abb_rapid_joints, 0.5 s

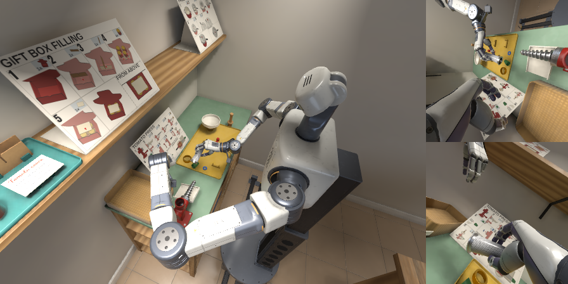R joints 36 54 -89 112 -55 -52 113, 509 -159 971, 66 17 -74, 70 23 68, 27, tips 15 24 124, 24 66 125, 6 66 125, -10 43 56, -22 42 51. L joints 77 43 -88 97 86 -47 -71, 599 101 1089, 59 0 -81, 30 93 23, 44, tips 15 -17 124, 23 -76 126, 6 -77 125, -10 -40 66, -21 -39 59. Torso joints 868. Base. Camera 198 572 1891, 21 -67 -72, -93 -36 6
T_ROB_R: MoveAbsJ [35.8,54.3,-88.8,111.5,-55.5,-51.7,112.5], vmax, fine, tool0;
T_ROB_R: g_MoveTo 26.8;
T_ROB_R: Set_thumb [15.2,24.2,124.0];
T_ROB_R: Set_index [23.6,66.4,125.1];
T_ROB_R: Set_middle [6.1,65.7,124.9];
T_ROB_R: Set_ring [-9.8,42.8,55.9];
T_ROB_R: Set_little [-21.8,41.6,50.6];
T_ROB_L: MoveAbsJ [77.3,42.5,-87.9,97.2,86.5,-46.6,-71.1], vmax, fine, tool0;
T_ROB_L: g_MoveTo 44.4;
T_ROB_L: Set_thumb [14.6,-17.3,124.3];
T_ROB_L: Set_index [23.5,-76.5,125.7];
T_ROB_L: Set_middle [5.8,-77.0,125.2];
T_ROB_L: Set_ring [-9.7,-40.1,66.0];
T_ROB_L: Set_little [-21.2,-38.8,59.3];
Set_torso [867.9];
Set_base [0.0,0.0,0.0];

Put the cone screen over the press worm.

T_ROB_R: MoveAbsJ [29.2,50.4,-91.1,105.8,-82.2,-53.2,145.7], vmax, fine, tool0;
T_ROB_R: g_MoveTo 12.4;
T_ROB_R: Set_thumb [17.6,53.2,113.9];
T_ROB_R: Set_index [21.7,51.5,120.3];
T_ROB_R: Set_middle [5.5,50.9,118.9];
T_ROB_R: Set_ring [-9.9,43.0,55.9];
T_ROB_R: Set_little [-21.5,41.6,50.5];
T_ROB_L: MoveAbsJ [77.2,42.5,-87.9,97.1,86.4,-46.5,-71.1], vmax, fine, tool0;
T_ROB_L: g_MoveTo 44.6;
T_ROB_L: Set_thumb [14.7,-16.6,124.2];
T_ROB_L: Set_index [23.4,-76.8,125.3];
T_ROB_L: Set_middle [5.8,-77.6,125.2];
T_ROB_L: Set_ring [-9.8,-40.2,65.7];
T_ROB_L: Set_little [-21.0,-38.9,59.0];
Set_torso [868.9];
